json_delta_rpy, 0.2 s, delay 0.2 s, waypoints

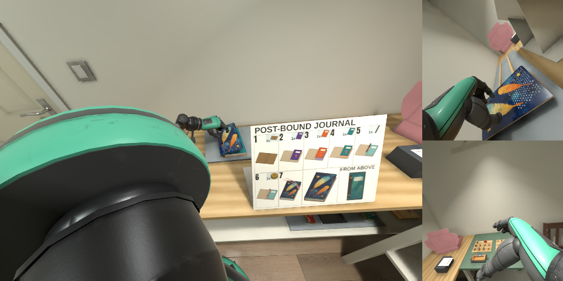R 380 -427 568, 67 43 -60, 67 -71 24, 96, tips 15 -12 123, 21 106 124, 4 106 125, -13 107 122, -28 104 102. L 411 548 78, 53 2 -85, -78 41 -47, 23, tips 15 -20 124, 15 -73 125, 6 -44 75, -10 -40 66, -21 -39 60. Base. Head 58 38. Camera 88 73 533, 36 67 -65, 84 -53 -8

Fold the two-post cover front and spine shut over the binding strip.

{"right": {"position": {"x": 0.6, "y": 0.2, "z": 0.8}, "rotation": {"roll": -0.1, "pitch": -0.1, "yaw": -0.2}}, "left": {"position": {"x": -22.6, "y": 11.9, "z": -21.8}, "rotation": {"roll": -2.8, "pitch": -5.3, "yaw": 0.1}, "grip": 0.23, "thumb": {"thumb_x": 0.0, "thumb_y": -0.3, "thumb_z": 0.0}, "middle": {"middle_x": 0.0, "middle_y": 0.0, "middle_z": 0.4}, "ring": {"ring_x": 0.0, "ring_y": 0.0, "ring_z": 0.3}, "little": {"little_x": -0.1, "little_y": 0.0, "little_z": 0.3}}, "base": {"forward": -0.6, "left": 0.2, "turn_left": 0.0}, "head": {"pan": -0.1, "tilt": -0.1}}
